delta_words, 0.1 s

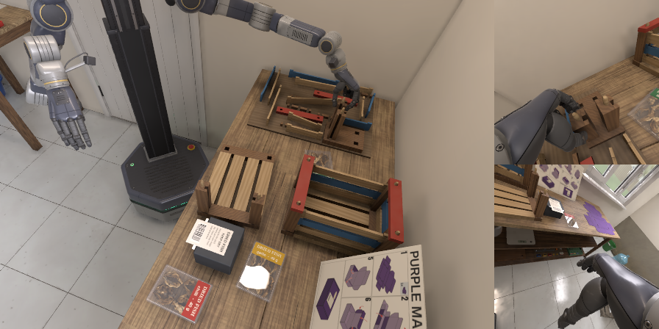R -458 632 607, 0 100 0, 43 0 -90, 96, tips 15 -12 123, 21 106 124, 4 106 125, -13 107 122, -28 104 102. L 417 684 855, -7 97 -25, -95 0 30, 32, tips 15 -21 124, 24 -67 126, 6 -68 125, -10 -40 66, -22 -39 59. Base. Camera 826, 5 78 62, 100 -6 0

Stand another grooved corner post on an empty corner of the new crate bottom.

R right 0 L right 0 close 18t502476494i499508497m499512496r500500497l501500498 B500500500
